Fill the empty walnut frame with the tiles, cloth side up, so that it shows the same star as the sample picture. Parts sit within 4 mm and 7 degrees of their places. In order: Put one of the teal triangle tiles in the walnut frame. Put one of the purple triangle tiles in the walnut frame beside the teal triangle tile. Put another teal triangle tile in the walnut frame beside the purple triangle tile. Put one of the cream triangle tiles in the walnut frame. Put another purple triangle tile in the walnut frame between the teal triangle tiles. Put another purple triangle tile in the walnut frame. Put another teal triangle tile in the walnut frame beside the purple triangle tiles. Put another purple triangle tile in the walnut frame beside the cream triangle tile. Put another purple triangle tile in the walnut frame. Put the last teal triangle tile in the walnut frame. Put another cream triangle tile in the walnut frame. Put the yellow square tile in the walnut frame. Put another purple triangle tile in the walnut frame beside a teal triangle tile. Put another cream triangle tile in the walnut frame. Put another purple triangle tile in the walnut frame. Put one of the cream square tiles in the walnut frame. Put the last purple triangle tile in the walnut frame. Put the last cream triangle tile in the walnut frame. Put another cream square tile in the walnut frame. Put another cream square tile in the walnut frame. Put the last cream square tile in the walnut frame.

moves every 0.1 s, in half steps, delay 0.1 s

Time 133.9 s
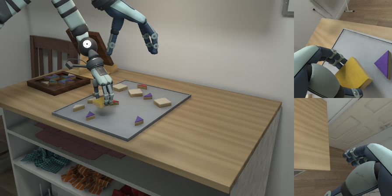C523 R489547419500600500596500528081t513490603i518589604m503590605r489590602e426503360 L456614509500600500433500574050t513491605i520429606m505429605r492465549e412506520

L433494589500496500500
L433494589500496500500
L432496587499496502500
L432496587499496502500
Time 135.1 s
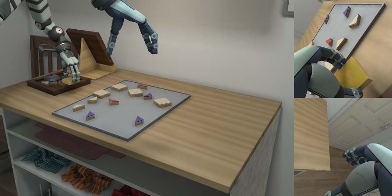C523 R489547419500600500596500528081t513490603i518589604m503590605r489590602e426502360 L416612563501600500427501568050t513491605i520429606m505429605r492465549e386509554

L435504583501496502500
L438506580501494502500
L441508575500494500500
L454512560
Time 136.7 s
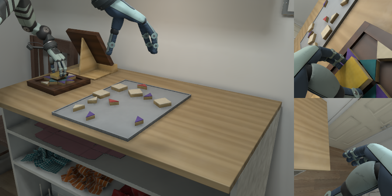C523 R489547419500600500596500528081t513490603i518589604m503590605r489590602e426502360 L394616593500600500422500563050t513491605i520429606m505429605r492465549e367521568

L499500498499500510500
L499502498496502520500
L501504498497502518500
L501508498499500510500
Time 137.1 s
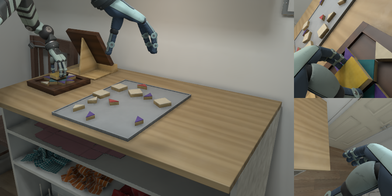C523 R489547419500600500596500528081t513490603i518589604m503590605r489590602e426502360 L394617593491600498423494563050t513491605i520429606m505429605r492465549e370521568

L504506499
L506502500500500500500
L502502499500500492500
L497504497502500484500t500495500i500503500m500503500
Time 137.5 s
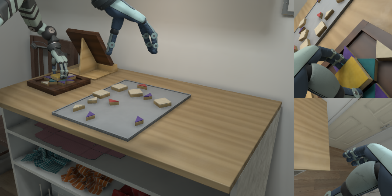C523 R489547419500600500596500528081t513490603i518589604m503590605r489590602e426502360 L395618593489599498423493563050t513491605i520429606m505429605r492465549e371522568

L493504496503500482500t500498500i500501500m500501500
L493502496502500486500t500501500i500499500m500499500
L497500497500500492500
Lt500501500i500499500m500499500
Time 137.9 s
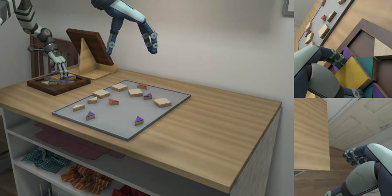C523 R489547419500600500596500528081t513490603i518589604m503590605r489590602e426502360 L394619593500600499422500563052t512493605i520428606m505428605r492465549e368524569

Lt500501500i500499500m500499500
Lt500503500i500497500m500497500
Lt500503500r500501502
Lt500503500r500501504
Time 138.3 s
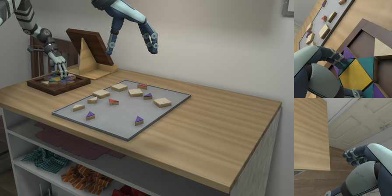C523 R489547419500600500596500528081t513490603i518589604m503590605r489590602e426502360 L394619593501600499423501563056t512495605i520426606m505426605r492465549e367524569

L498496499r500501505
L498490499r500500504
L499484498r500500503
L499478498
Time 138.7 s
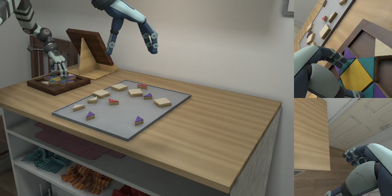C523 R489547419500600500596500528081t513490603i518589604m503590605r489590602e426502360 L394619593501600499423501563059t512496605i520425606m505425605r492466554e367524569

L502474494500498500500t500499500i500501500m500502500
L518474482500492500500t500496500i500504500m500505500
L537474467500484500500t500492500i500508500m500509500
L555480445500482500500t500489500i500510500m500510500
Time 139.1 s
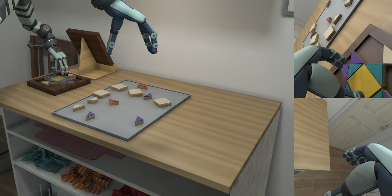C523 R489547419500600500596500528081t513490603i518589604m503590605r489590602e426502360 L396614592501600499421501561056t512496605i520426606m505427605r492466555e368519567

L566486427500482500500t500489500i500510500
L569492418500482500500t500497500i500505500m500505500
L568496415500484500500t500497500i500504500m500504500
L565498412500486500500t500499500m500501500
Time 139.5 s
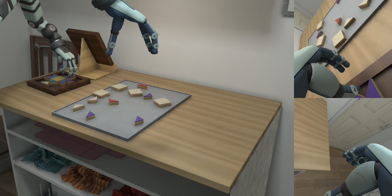C523 R489547419500600500596500528081t513490603i518589604m503590605r489590602e426502360 L409611578500600499413501550035t512485605i520437606m505437605r492466555e378510559

L562498414500486500500t500494499i500504499m500502499r500500499
L560500413500486500500t500498500i500501500m500501500r500500501
L559500411501486498500t500497500i500501500r499500500
L555502408501488498500t500501500i500499500r500500501
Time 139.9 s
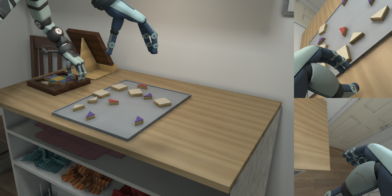C523 R489547419500600500596500528081t513490603i518589604m503590605r489590602e426502360 L424612558500600499408500539029t512482604i520440605m505439605r492466555e388504549

L554502407500488500500
L550502404500488500500t500501500
L548502404500488500500
L544504402500488500500
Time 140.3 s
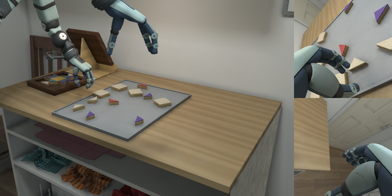C523 R489547419500600500596500528081t513490603i518589604m503590605r489590602e426502360 L436612538500600499405500531030t512482604i520440605m505440605r492466556e397501537

L541506401500488500500
L535508400501486498500
L531508399501486498500
L526512403500486500500e527504398
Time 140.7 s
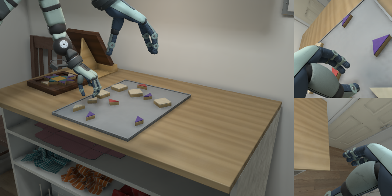C523 R489547419500600500596500528081t513490603i518589604m503590605r489590602e426502360 L444614516500600500402500521030t512482604i520440605m505440605r492466556e407500519

L519514412500486500500e514504423
L508516434498486499500e509506453
L501516454498486499500e509510467
L498510477e507508481
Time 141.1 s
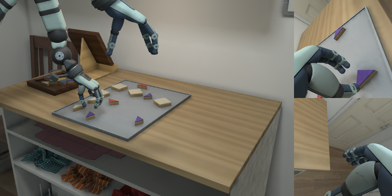C523 R489547418500600500596500528081t513490603i518589604m503590605r489590602e426503360 L447618499500600499401500512030t512482604i520440605m505440605r492466556e411501502

L498502493e504504495
Le502502501
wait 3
L497500503
hold
